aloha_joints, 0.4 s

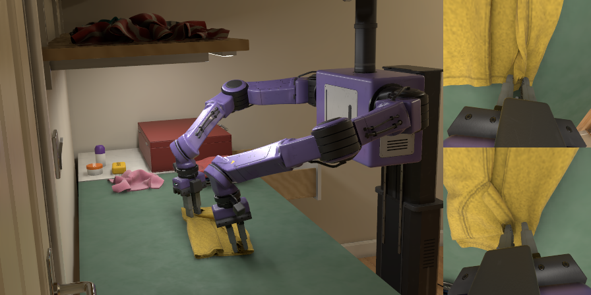R joints 90 33 68 80 -59 -87 -40, 544 -183 805, -9 -4 -99, 93 36 -10, 18. L joints 86 29 72 85 -56 -93 -17, 492 125 804, -19 4 -98, -97 17 20, 18. Torso joints 737. Base. Camera 921 1479 1398, -27 -94 -22, -96 28 -4
[1.500, 0.513, 1.258, 1.488, -0.977, -1.624, -0.304, 0.19, 1.562, 0.570, 1.180, 1.394, -1.023, -1.514, -0.704, 0.20, 0.737, 0.000, 0.000, 0.000]

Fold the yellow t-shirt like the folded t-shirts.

[1.518, 0.555, 1.295, 1.558, -1.174, -1.502, -0.291, 0.31, 1.576, 0.572, 1.210, 1.373, -1.080, -1.445, -0.741, 0.27, 0.737, 0.000, 0.000, -0.001]
